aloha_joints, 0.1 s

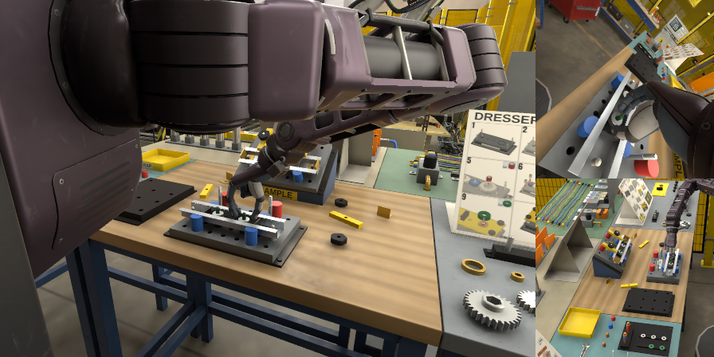R joints 93 59 -120 117 96 -29 -27, 409 -125 70, 1 2 -100, 27 96 2, 27, tips 13 18 104, 20 57 105, 6 58 106, -8 36 47, -18 35 42. Torso joints 705. Base. Camera -182 -252 366, 93 13 -34, 14 -99 2
[1.620, 1.028, -2.090, 2.040, 1.676, -0.502, -0.468, 0.33, 0.013, 0.018, 0.104, 0.020, 0.057, 0.105, 0.006, 0.058, 0.106, -0.008, 0.036, 0.047, -0.018, 0.035, 0.042, 0.705, 0.000, 0.000, 0.000]

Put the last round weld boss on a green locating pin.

[1.754, 1.105, -2.110, 2.070, 1.688, -0.554, -0.350, 0.36, 0.013, 0.018, 0.104, 0.020, 0.059, 0.105, 0.005, 0.058, 0.106, -0.008, 0.036, 0.049, -0.018, 0.035, 0.044, 0.704, 0.000, 0.000, 0.000]
